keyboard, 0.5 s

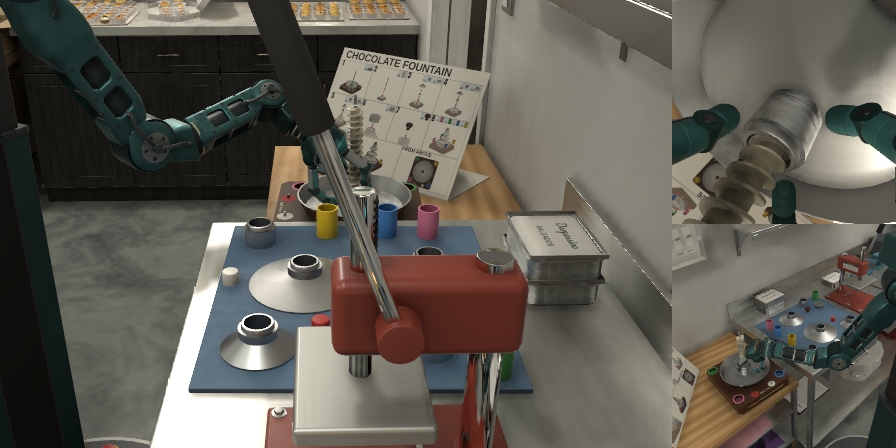R 25 580 1398, 43 87 24, -81 25 53, 67, tips 0 -43 153, 35 20 152, -36 21 152. Base. Camera 1458, 0 43 90, 100 0 0

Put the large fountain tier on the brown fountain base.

> a23 r47 s19 k1 j1 x9 index 1 1 0 middle 1 1 0
